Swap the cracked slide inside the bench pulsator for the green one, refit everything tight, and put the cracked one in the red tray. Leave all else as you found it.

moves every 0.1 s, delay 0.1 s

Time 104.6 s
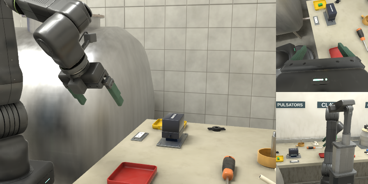C511 R475549466536575555588492454110e398462495

hold
R501500503497496498500
R504500506493489495500
R507501510487479492500
R511502514482471489500
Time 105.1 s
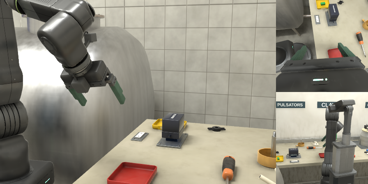C511 R477550468532579553594482470110e398462496

R513501516479466487500
R513501516479464486500
R513501517480463487500
R513501516481462487500
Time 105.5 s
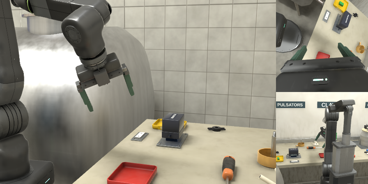C511 R482550474524587543591464522110e397462497

R514501516482462487500
R514501516482461488500
R514500517482461489500
R514500516483461489500
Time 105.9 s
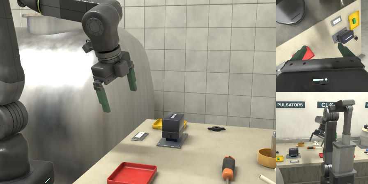C511 R488551481519593530553464577110e397462498

R514501516483461490500
R515501516483460490500
R516500517484460491500
R515500517484460492500
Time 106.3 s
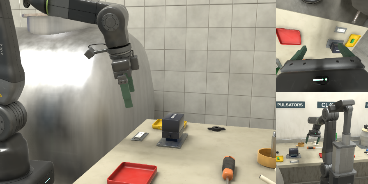C511 R495551489519597516487487598110e399462499

R515500516483460492500
R515500516483460493500
R516499517483460494500
R516499517482460494500
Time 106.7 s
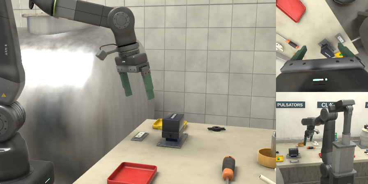C511 R502551497524597504433514573110e401462501

R516500517482460495500
R516500518482460496500
R517499517482460496500
R517499517481460496500
